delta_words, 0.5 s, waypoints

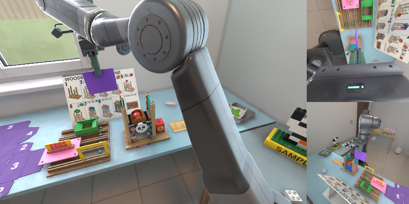R -219 184 511, 4 100 1, -28 0 96, 3. Base. Camera 1303, -2 54 84, 100 3 0

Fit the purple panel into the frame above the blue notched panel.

R right 117 down 33 away 41 tipright 1 close 3 B500500500
